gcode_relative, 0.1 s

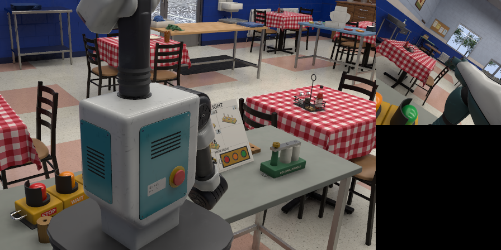R 528 -331 248, 57 4 -82, 82 -10 56, 96, tips 15 -36 107, 21 130 107, 4 131 108, -12 131 104, -31 125 83. Base. Camera -606 530 854, 60 -71 -37, -75 -66 4

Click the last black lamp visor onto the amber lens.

M2
